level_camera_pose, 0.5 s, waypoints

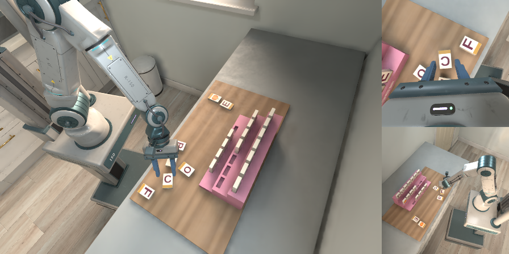R -163 662 256, 1 86 -51, -100 0 -1, 47. Base. Camera 718, -9 83 55, 99 11 0
R459665314501586449400500499047 B500500500

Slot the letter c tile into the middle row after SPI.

R459672314501586449400501499047
